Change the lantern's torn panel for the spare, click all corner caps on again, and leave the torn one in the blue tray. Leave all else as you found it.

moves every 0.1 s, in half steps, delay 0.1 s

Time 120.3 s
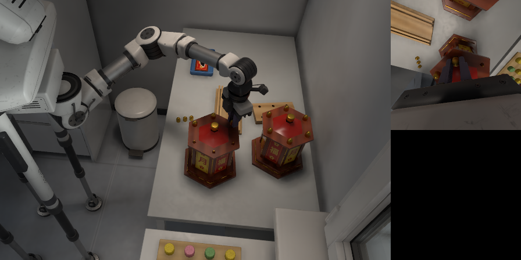C551 R540726440500600500547500412017e469687493

R500508500
hold
hold
R500500500
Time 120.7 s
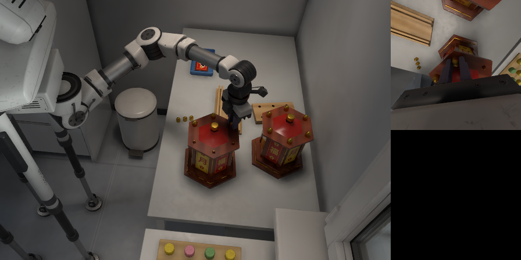C551 R540729440500600500547500412017e469688493

R500502500500500500510
R500504500500498500508
R500504500500498500513
R500504500
hold
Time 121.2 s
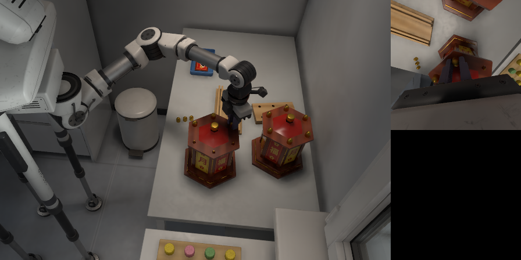C551 R540730440500600500548500412017e469688493

hold
R500496500
R500478500
R500462500
